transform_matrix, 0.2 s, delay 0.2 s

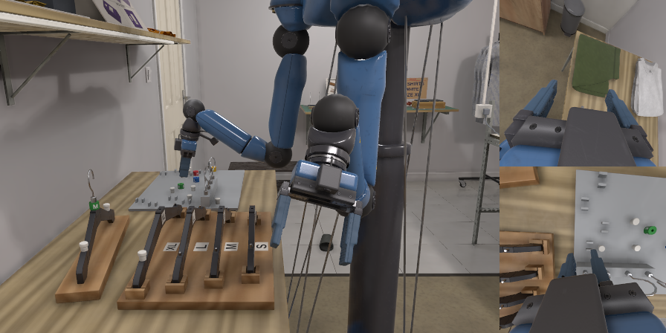R 421 -381 141, 21 -9 -97, -7 -99 8, 31. L 335 539 258, 40 50 -77, 91 -31 27, 94. Base. Camera 562 1052 528, -25 -93 -25, -96 26 -2
right matrix: 0.976 -0.069 0.206 0.421 -0.051 -0.994 -0.095 -0.381 0.212 0.082 -0.974 0.141; gripper: 0.031
left matrix: 0.104 0.912 0.398 0.335 0.805 -0.312 0.504 0.539 0.584 0.268 -0.767 0.258; gripper: 0.094
base: 0.000 0.000 0.000

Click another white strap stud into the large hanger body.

right matrix: 0.999 -0.043 0.024 0.400 -0.043 -0.999 -0.021 -0.439 0.025 0.020 -0.999 0.095
left matrix: 0.104 0.912 0.397 0.335 0.805 -0.311 0.505 0.539 0.584 0.267 -0.767 0.258
